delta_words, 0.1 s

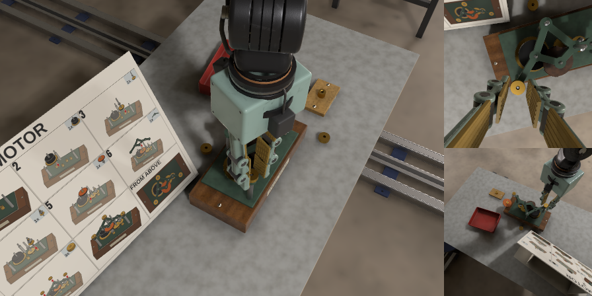R 55 690 445, 0 100 0, 81 0 59, 32. Camera 834, 0 81 58, 100 0 0

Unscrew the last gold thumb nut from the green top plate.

R right 0 cw 16 close 13
